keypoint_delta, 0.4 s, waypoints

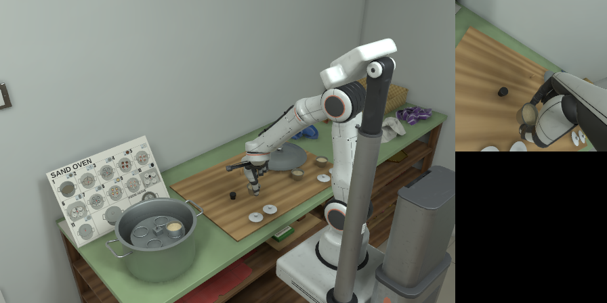R 84 1018 1415, 15 99 4, -17 -2 98, 27, tips 21 33 176, 22 100 178, 9 64 90, -14 59 80, -31 59 72. Base. Camera 1110, -1 51 86, 100 2 0

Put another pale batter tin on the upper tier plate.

R430451446504498523495499489t501510498i501490498m500500500r499502499l501500500 B500500500
